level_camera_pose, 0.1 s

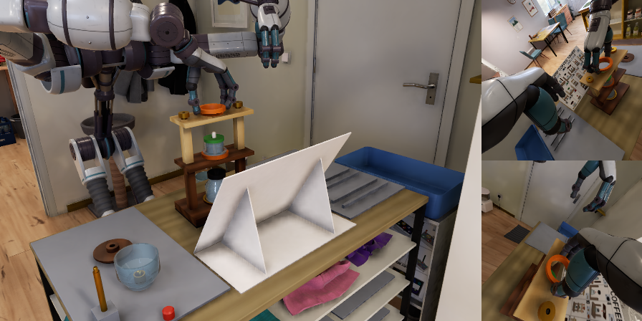R -92 259 1058, 2 100 1, 80 -2 60, 72, tips 21 12 153, 30 105 155, 6 103 154. L 77 165 1234, 0 100 0, -17 0 99, 59, tips 21 -18 153, 34 -98 154, 9 -98 154. Base. Camera 588, -1 38 93, 100 3 0
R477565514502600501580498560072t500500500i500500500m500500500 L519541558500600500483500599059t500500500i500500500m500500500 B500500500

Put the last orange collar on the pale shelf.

R477566514502600501580498560057t500517498i500489500m500494499 L519541558500600500483500599060
